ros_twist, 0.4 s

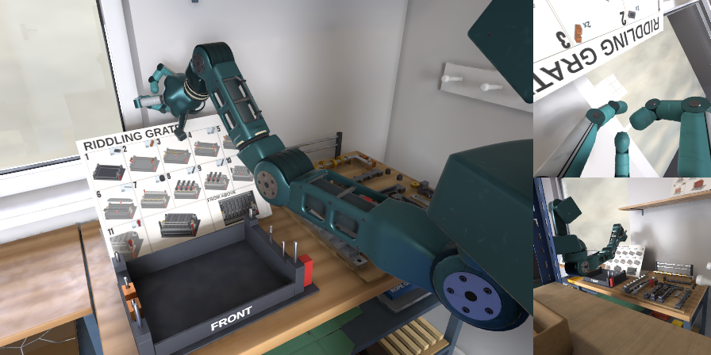R 670 460 334, 54 82 -17, -29 37 88, 10, tips 0 0 153, 17 10 112, -17 10 113. Base. Camera -205 324 562, 87 -15 -46, -18 -98 -1

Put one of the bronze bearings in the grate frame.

twist: {linear: {x: 0.048, y: -0.120, z: -0.098}, angular: {x: -0.99, y: -0.31, z: 0.50}}
gripper: {position: 0.010}
thumb: {thumb_x: 0.000, thumb_y: 0.000, thumb_z: 0.000}
index: {index_x: 0.000, index_y: 0.000, index_z: 0.000}
middle: {middle_x: 0.000, middle_y: 0.000, middle_z: 0.000}
cmd_vel: {linear: {x: 0.000, y: 0.000}, angular: {z: 0.000}}
